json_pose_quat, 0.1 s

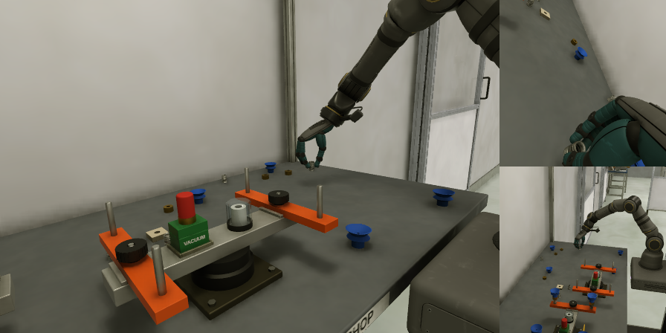R 531 -80 68, 0 -1 -100, 72 69 0, 10, tips 13 26 105, 18 49 106, 3 49 105. Base. Camera 58 506 247, 76 -61 -23, -63 -77 -6
{"arm": {"position": [0.531, -0.080, 0.068], "rotation": [0.003, 0.392, 0.920, -0.002], "gripper": 0.010, "thumb": [0.013, 0.026, 0.105], "index": [0.018, 0.049, 0.106], "middle": [0.003, 0.049, 0.105]}, "base": [0.000, 0.000, 0.000]}

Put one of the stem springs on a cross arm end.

{"arm": {"position": [0.496, -0.006, 0.083], "rotation": [-0.002, 0.372, 0.928, 0.000], "gripper": 0.000, "thumb": [0.014, 0.030, 0.104], "index": [0.018, 0.046, 0.105], "middle": [0.004, 0.048, 0.104]}}
